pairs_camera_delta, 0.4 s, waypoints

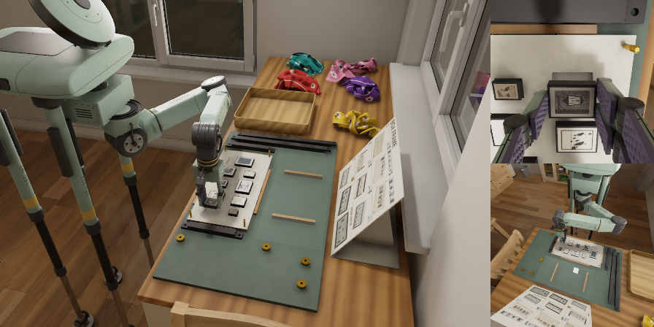R -110 116 1288, 1 81 59, -97 -14 21, 44. Base. Camera 922, -2 -81 -59

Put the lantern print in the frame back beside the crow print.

position x=+0 y=+6 z=+4 rotation rx=-0.1 ry=+0.0 rz=+0.0 grip=-10
